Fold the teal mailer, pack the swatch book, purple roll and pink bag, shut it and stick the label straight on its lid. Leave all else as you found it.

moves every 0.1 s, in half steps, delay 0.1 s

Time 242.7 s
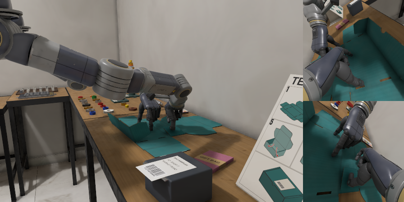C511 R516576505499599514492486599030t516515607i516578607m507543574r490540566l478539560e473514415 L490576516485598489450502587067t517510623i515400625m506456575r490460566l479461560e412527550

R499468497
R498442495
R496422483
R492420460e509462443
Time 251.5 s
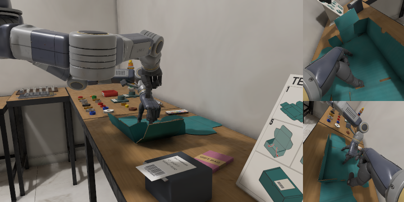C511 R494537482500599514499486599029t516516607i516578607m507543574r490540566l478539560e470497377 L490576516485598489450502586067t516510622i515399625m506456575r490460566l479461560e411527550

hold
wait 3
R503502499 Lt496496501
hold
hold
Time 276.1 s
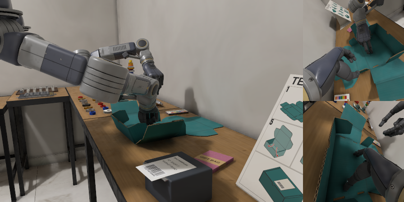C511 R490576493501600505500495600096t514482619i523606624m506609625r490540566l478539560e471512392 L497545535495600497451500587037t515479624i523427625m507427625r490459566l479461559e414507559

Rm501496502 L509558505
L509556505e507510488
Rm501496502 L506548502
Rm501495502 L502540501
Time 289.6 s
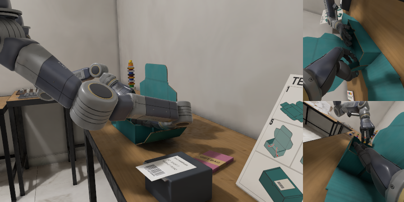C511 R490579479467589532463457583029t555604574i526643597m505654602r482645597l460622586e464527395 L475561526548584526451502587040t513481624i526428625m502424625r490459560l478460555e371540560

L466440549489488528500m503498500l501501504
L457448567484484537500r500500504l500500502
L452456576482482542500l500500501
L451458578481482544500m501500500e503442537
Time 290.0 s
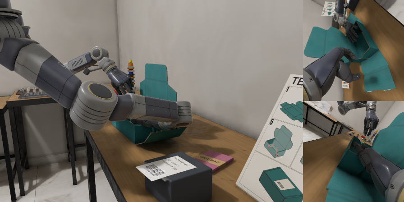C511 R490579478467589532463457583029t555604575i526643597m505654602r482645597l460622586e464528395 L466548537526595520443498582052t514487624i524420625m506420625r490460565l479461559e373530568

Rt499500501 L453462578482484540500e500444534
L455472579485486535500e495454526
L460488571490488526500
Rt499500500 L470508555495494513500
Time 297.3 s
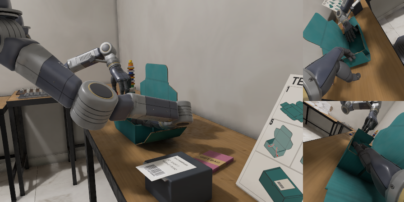C511 R490579479467589531463457583029t556604574i526643597m505654602r482645597l460622586e464527395 L460548540498600502438497579052t515487625i524419626m506420625r490460566l479461559e378524571

L526510450483508487500
L524518454483508487500
L523528455482508487500i500499500
L522536459479510488500
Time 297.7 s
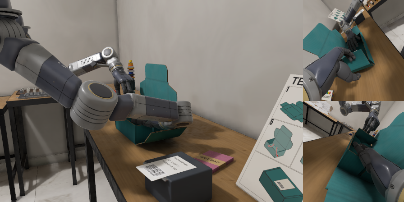C511 R490579479467589532463457583029t556604574i526643597m505654602r482645597l460622586e464527395 L467550527508599488444514582052t515487625i524418625m506420625r490460566l479461559e380530567

L521540461481510488500
Rt500499500 L521540463486512491500i500501500
L516538474500512500500i500502500
Rt500499500 L509536486514508508500
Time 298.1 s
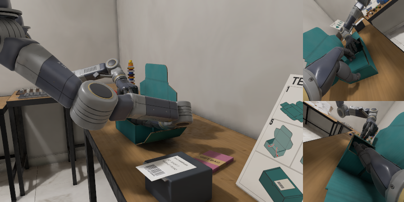C511 R490579479467589532463457583029t555604574i526643597m505654602r482645597l460622586e464527395 L472559519514596475453528584052t515487625i524418625m506421625r490460566l479461559e381537560

Rt502499500 L502534501520504510500e519480512
Rt501500500 L495532513518502509500m500499501
Rt505498500 L490526522507502503500
Rt504499500 L488520525498500499500
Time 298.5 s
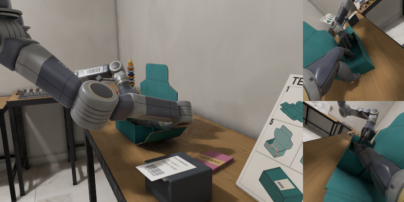C511 R490579479467589531463457583029t554604574i526643597m505654602r482645597l460622586e464527395 L472565520507599486454516587052t515487625i524419625m506419625r490460566l479461559e385534562

L493512519496500499500
Rt502499501 Li500502500
Rt499500501 Lm500502499
Rt498501500 Lm500503499
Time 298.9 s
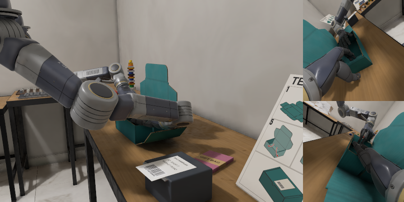C511 R490579478467589531463457583030t558603574i526643597m505654602r482645597l460622586e464527395 L470567523509598485455518588054t515487625i524418625m506417626r490460566l479461559e383536561

Rt497501500 L499502504497498501500t500496500i500501500m500501499
L498494510491500496500t500488500i500501500
L500488517485500494500i500501500
L501488513489500496500t500489500i500501500m500501500
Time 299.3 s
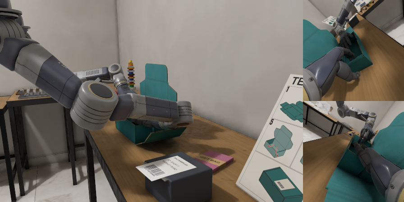C511 R490579478467589531463457583029t555604573i526643597m505654602r482645597l460622586e464527395 L470566524511597480456522587047t515480625i524418626m506417625r490460566l479461559e382536561

Rt499500500 Lt500501500i500502500m500502500
Lt500499499i500504500m500504500r500500498l500500499
Rt500500501 Lr500500497l500500498
Lt500496499i499506500m500506500r500500497l501500497
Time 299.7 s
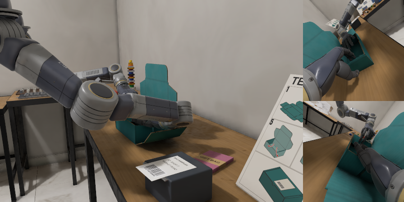C511 R490579479467589531463457583028t553605573i526643597m505654602r482645597l460622586e464527395 L470565525512597477456526586042t515475624i524418626m506418625r490460565l478461559e381537561

Rt499500501 L500504500m500506499r500499498l501499498
Rt499500501 L499514502r500499498l500499498
L499522502t500498499i500505499m500505499
L500524500506500502500
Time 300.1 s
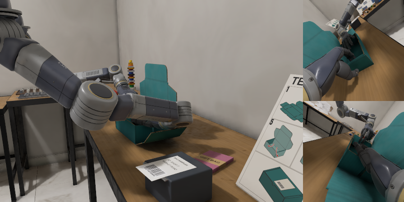C511 R490579478467589531463457583029t555604574i526643597m505654602r482645597l460622586e464527395 L470566525512596477456526586036t515472623i523421626m506421625r490459562l479460556e381537560

Rt500499501 L500524500512500507500t500499500
R496516499500500504500 L501518498518500509500t500499500
R498510499500500506500t499500500 L501522496519500512500t500497500i500504500m500504500r500500499
R498504499 L501524496518500513500t500496500i500505500m500504500l501500499
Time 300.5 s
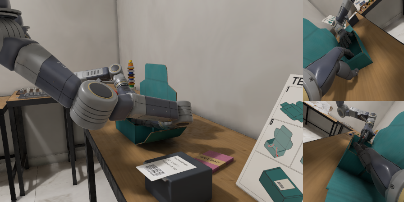C511 R490579478466589531464457583029t555604575i526643597m505654602r482645597l460622586e464527395 L470567525510598485455518588031t515470623i524424625m507424625r490459560l478460555e382536561

R498498499500500506500t499501500 L501530496518500513500t500495499i500505500m500505499
R500498500 L499536497517500513500t501494498i499506499m500506499r500499500l500499498
Rt501500500 L498540499512500513500t501493498i499506499m500506499e514490503
L497540501t501493498i499505499r500499501l500499499
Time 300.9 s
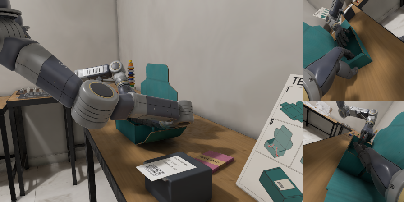C511 R490578478464588530465457583029t555604574i526643597m505654602r482645597l460622586e465527396 L471568524506600497454506589019t516464622i523430624m507430624r490458556l478459553e385534562

Rt501499500 Lt500494499i500504500m499504500l500500499
Rt501499500 L494530504501498509500t500493498i500504499m499504499r499500502
Rt500499500 Lt500492498i500504499m500504499l500499499
Rt499500500 Lt500492498i500505499m500505499r500500501
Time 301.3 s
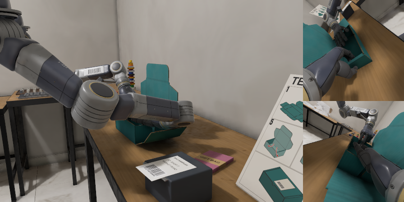C511 R490578478464588531465457583030t556604574i526643597m505654602r482645597l460622586e465527396 L471569524505600499454503589014t516462622i523433624m506433624r490457554l478459552e386532563

Rt500501500
R497502501t499501500 Lt501488496i499506499m500506498
L493530506t501486495i499507499m500507498r500500502
Rt500500501 Lt501484494i499508498m500508498r500501503l501501500
Rt501500500 L494528504t502483493i499509497m499508497
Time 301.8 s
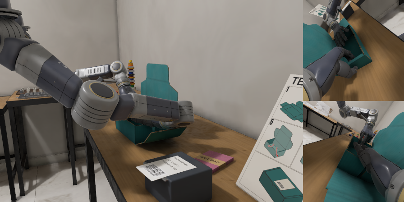C511 R490578478464588531465457583029t555604574i526643597m505654602r482645597l460622586e465527395 L471569524504600499454503589012t516462622i523434624m506434624r490457554l478458551e387532563

L494524504t502481493i499510498m499509497
Rt499500500 L495522502t502480492i499510497m499510496
L496520500t502479491i499511497
L497516501t502478490i499512496m500511496r499500502
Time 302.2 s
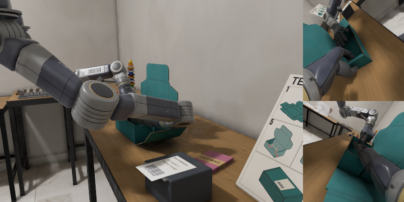C511 R490578478464588531465457583029t556604574i526643597m505654602r482645597l460622586e465527395 L471569524504600499454503589012t516461622i523435625m506434624r490457554l478459552e387532563

Rt501500500 L497514501
Rt500501500 L498512499
Rt501500500 L497508497
L497506497
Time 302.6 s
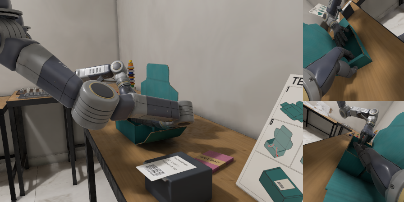C511 R490578478464588531465457583029t556604574i526643597m505654602r482645597l460622586e465527395 L471569524503600499454502589010t516461622i523436624m506435624r490457554l478459552e387532563

Rt501500500 L499504497t503476489m499510496r500500501l500499499
Rt499500500
Lt503476489i499509498m500509497
Rt497501500 L500512496t503475489
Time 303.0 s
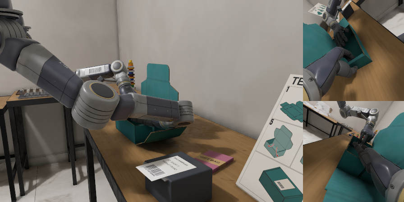C511 R490578478464588531465457583030t557603574i526643597m505654602r482645597l460622586e465527395 L471569524502600499454502589007t516461623i523439623m506438623r490457554l478458551e387532563

Rt500501500 L500518496i499507498m500507497
Rt500501500 L497524497t503475488
Rt501500500 L497530497t503476489i499508497m499508497
hold
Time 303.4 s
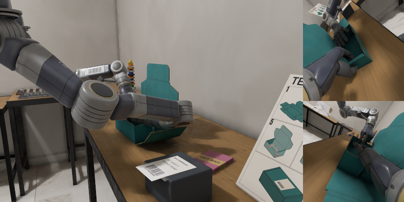C511 R490578478464588531465457583029t556604574i526643597m505654602r482645597l460622586e465527395 L471569523503600499454502589006t516461623i523440624m506439623r490457554l477458551e387532563

Rt501500500 L497530497
hold
hold
Rt499500500 L497526497t501487495i499504498m500504498r500500501
Rt498501500 L499522497t499500500i500501500m500501500
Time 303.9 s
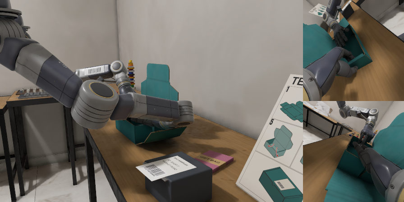C511 R490578478464588531465457583030t557603574i526643597m505654602r482645597l460622586e465527396 L471569523504600499454502589006t516461623i523441624m506440623r490457554l477458551e387532563

Rt499500500 L498518499t500501500i500498500m500498500
L496514499496500505500t500502500i500497500m500497500r500500501
L496510500t500502499i500496500m500496500
Rt500500501 L497506501t500508500i500494501m500494501r500501504l500501501
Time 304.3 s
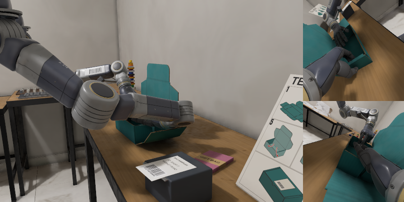C511 R490578478464588531465457583029t555604574i526643597m505654602r482645597l460622586e465527395 L472569523503600498454503589012t515465624i523438623m506438623r490457553l477458551e387532563

Rt501500500 L497502501t500511500r500504506l501502505
Rt499501500 L497498501t500508501r500502508l501501504
L497496501497500501500i500498501m501498501r500501512l501501505
Rt499500500 L498496499r500500511l501501504
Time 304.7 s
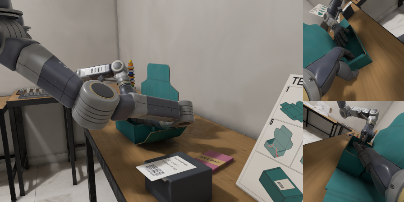C511 R490578478464588530465457583030t556604574i526643597m505654602r482645597l460622586e465527395 L471568523502600498454503589026t515475624i523433624m506433624r490460559l478460554e388532563

Rt499500500 L499496497r500499509
Rt501500500 Li500499500r500499506l500500502
Lr500499504
Ll500500501
Lr500499503
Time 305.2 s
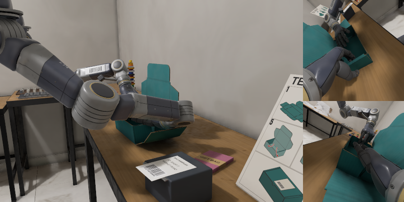C511 R490578478464588531465457583029t556604574i526643597m505654602r482645597l460622586e465527395 L471567524502600497454504589029t515475624i523431625m507431625r490460570l478461559e387532563

hold
Lr499499501
Rt499500500 Lr499500499
Lt500497500i500503500m500504500r500500498
L496500500493500497500i500501500m500501500r500500497
L493496506485500494500t500492499i500503500m499504499r500500497l501500498
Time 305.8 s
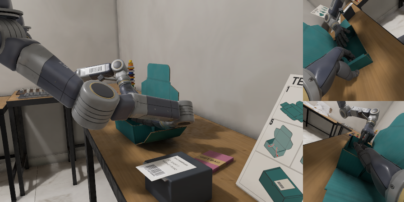C511 R490578478464588531465457583029t555604574i526643597m505654602r482645597l460622586e465527395 L471567524502600497454504589029t515475624i523431625m507431625r490460569l478461559e387532563

Rt499500500 L492494510482500491500t501488497i499505499m499506498r500500497
L494492511482500491500t501487496i499507498m500508497r500500497l501500497
Rt501500500 L494492511482500491500t501489497i499508498m500509497r500500497e482510497
L495494509484500492500t500497500i500504500m500505499r500500497l501500498
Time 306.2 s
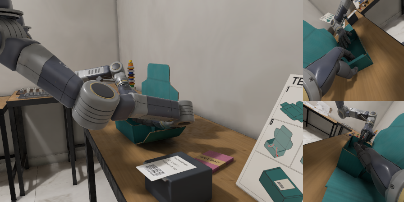C511 R490578478464588530464457583029t554604574i526643597m505654602r482645597l460622586e465527395 L471566525508598484455517587012t516463622i523436625m506435624r490460565l479461557e383536561

L495508507t500501501i500503500r500500497l500500498
L497520501r500500497l500500498
L499520497504500501500t499503501m500503500r500500497l500499498
L499514497511500504500t499503501i501500500m500502500r500499497
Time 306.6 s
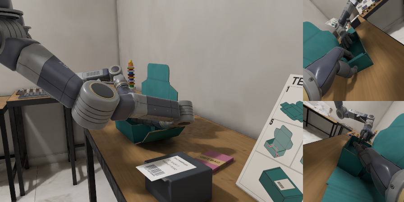C511 R490578478464588531464457583029t556604574i526643597m505654602r482645597l460622586e465527395 L470568526512597477456525586008t516461622i523438625m506438624r490460561l479461554e380538560

L499514497518500509500t499504501m500501500
L500516496519500512500t499508502i501496501m500496501r500500506l500501505
L500520494518500513500r500501508
L500522494513500511500m500496501r500500508
